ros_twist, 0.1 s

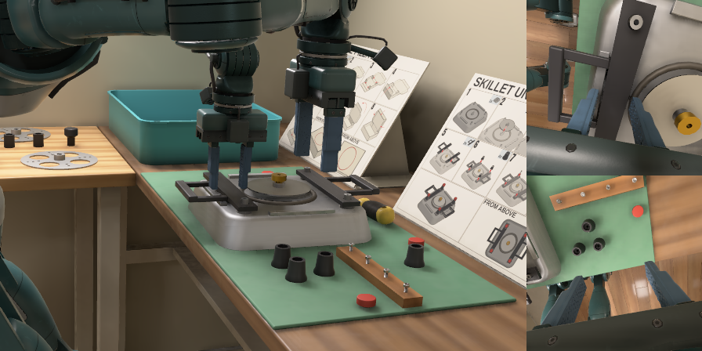R 401 -299 1000, 0 0 -100, -1 -100 0, 77. L 387 2 882, -1 1 -100, 100 -4 -1, 41. Base. Camera -54 -1245 1241, 36 90 -25, 93 -36 6

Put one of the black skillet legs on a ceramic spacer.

right_twist: {linear: {x: 0.077, y: 0.075, z: -0.169}, angular: {x: 0.00, y: 0.00, z: -0.31}}
right_gripper: {position: 0.048}
left_twist: {linear: {x: 0.017, y: 0.177, z: 0.130}, angular: {x: 0.00, y: 0.01, z: -0.76}}
left_gripper: {position: 0.080}
cmd_vel: {linear: {x: 0.000, y: 0.000}, angular: {z: 0.00}}
